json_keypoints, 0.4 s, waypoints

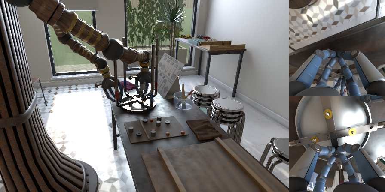R 682 181 66, 0 -1 -100, 59 81 0, 23, tips 0 -22 177, 21 -4 177, 4 21 177, -21 3 177. L 493 219 35, 35 -15 -92, -31 91 -27, 16, tips 0 18 179, 18 0 179, 0 -18 179, -18 0 179. Base. Camera 301 -1199 685, 24 88 -40, 96 -26 1
{"right": {"points": [682.2, 182.1, 186.1, 669.7, 164.1, 66.1, 694.9, 198.9, 66.0], "thumb": [0.0, -21.9, 176.9], "index": [20.5, -4.0, 176.9], "middle": [4.5, 20.8, 176.6], "ring": [-21.5, 3.3, 176.7]}, "left": {"points": [451.5, 237.1, 146.4, 487.7, 234.9, 30.7, 498.7, 202.3, 40.2], "thumb": [0.0, 17.6, 178.7], "index": [17.6, 0.2, 179.0], "middle": [0.1, -17.7, 178.9], "ring": [-18.0, 0.0, 178.9]}, "base": [0.0, 0.0, 0.000]}

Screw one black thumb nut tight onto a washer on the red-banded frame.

{"right": {"points": [682.1, 182.3, 185.8, 672.8, 171.0, 65.9, 691.1, 192.1, 65.8], "thumb": [0.0, -3.9, 165.9], "index": [-4.4, 10.0, 160.9], "middle": [-8.4, -4.2, 161.6], "ring": [5.6, -10.6, 159.7]}, "left": {"points": [451.6, 237.5, 146.6, 487.4, 236.0, 30.6, 499.1, 201.8, 40.6], "thumb": [0.0, 17.9, 179.5], "index": [17.5, 0.2, 179.4], "middle": [-1.8, -19.8, 179.9], "ring": [-19.0, 0.2, 179.8]}, "base": [-0.1, 0.0, 0.000]}
